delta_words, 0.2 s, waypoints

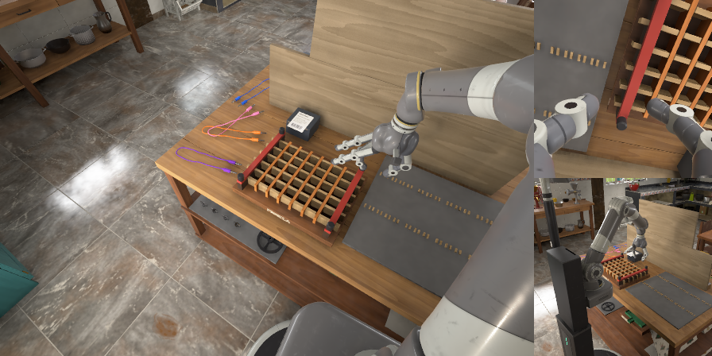R 334 628 498, -4 100 1, -94 -4 33, 49, tips 0 -37 176, 30 125 156, 0 35 178, -30 125 157. Base. Camera 873, 0 81 59, 100 0 0

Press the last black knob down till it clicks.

done
